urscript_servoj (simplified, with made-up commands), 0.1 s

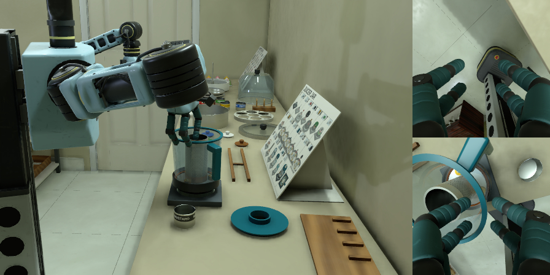R joints 116 59 -100 139 -78 80 32, 337 -136 196, 13 12 -98, -67 -72 -18, 26, tips 18 -21 131, 19 22 131, -19 21 131, -19 -21 131. L joints 123 106 -99 134 -80 112 -32, 289 392 215, 0 0 -100, 47 -88 0, 42, tips 18 29 131, 19 -29 131, -19 -29 131, -19 29 131. Torso joints 677. Base. Camera 46 -1102 521, 32 90 -31, 94 -33 2
right: servoj([2.0198, 1.0295, -1.7371, 2.4309, -1.3660, 1.3995, 0.5627])
right: rq_move(196)
right: set_thumb([0.018, -0.021, 0.131])
right: set_index([0.019, 0.022, 0.131])
right: set_middle([-0.019, 0.021, 0.131])
right: set_ring([-0.019, -0.021, 0.131])
left: servoj([2.1414, 1.8522, -1.7220, 2.3310, -1.3995, 1.9589, -0.5527])
left: rq_move(159)
left: set_thumb([0.018, 0.029, 0.131])
left: set_index([0.019, -0.029, 0.131])
left: set_middle([-0.019, -0.029, 0.131])
left: set_ring([-0.019, 0.029, 0.131])
set_torso([0.677])
set_base([0.000, 0.000, 0.0000])

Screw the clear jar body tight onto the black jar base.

right: servoj([2.0493, 1.0143, -1.6842, 2.3848, -1.2803, 1.4454, 0.4904])
right: set_ring([-0.019, -0.021, 0.132])
left: rq_move(158)
left: set_middle([-0.019, -0.030, 0.131])
set_base([0.000, 0.000, 0.0002])
